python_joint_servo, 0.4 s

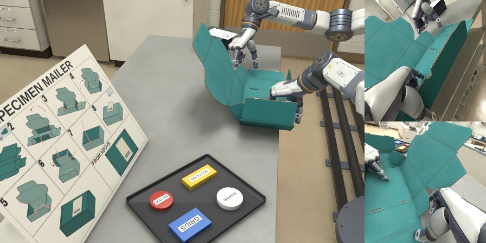R joints 62 22 -41 58 82 -80 -21, 662 -117 823, -29 24 -93, 65 76 -1, 50, tips 15 3 124, 15 91 125, 6 44 75, -10 40 66, -22 39 60. L joints 87 44 -103 118 46 -55 63, 523 92 791, 4 -2 -100, -90 44 -4, 66, tips 16 8 123, 15 -103 124, 6 -43 74, -10 -40 66, -21 -39 60. Torso joints 568. Base. Camera 564 1031 1374, 23 -79 -57, -96 -28 0
right.servo_j([1.087, 0.386, -0.714, 1.020, 1.424, -1.399, -0.368])
right.gripper.move(0.050)
right.move_thumb(0.015, 0.003, 0.124)
right.move_index(0.015, 0.091, 0.125)
right.move_middle(0.006, 0.044, 0.075)
right.move_ring(-0.010, 0.040, 0.066)
right.move_little(-0.022, 0.039, 0.060)
left.servo_j([1.523, 0.776, -1.795, 2.052, 0.806, -0.960, 1.098])
left.gripper.move(0.066)
left.move_thumb(0.016, 0.008, 0.123)
left.move_index(0.015, -0.103, 0.124)
left.move_middle(0.006, -0.043, 0.074)
left.move_ring(-0.010, -0.040, 0.066)
left.move_little(-0.021, -0.039, 0.060)
torso.move(0.568)
base.move(0.000, 0.000, 0.000)

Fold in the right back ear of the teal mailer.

right.servo_j([1.045, 0.431, -0.803, 1.420, 1.135, -1.305, 0.094])
right.move_thumb(0.015, 0.002, 0.124)
right.move_index(0.015, 0.091, 0.126)
right.move_ring(-0.009, 0.040, 0.066)
right.move_little(-0.021, 0.039, 0.060)
left.servo_j([1.524, 0.768, -1.806, 2.035, 0.841, -0.962, 1.077])
left.gripper.move(0.050)
left.move_thumb(0.015, 0.008, 0.123)
left.move_index(0.016, -0.091, 0.127)
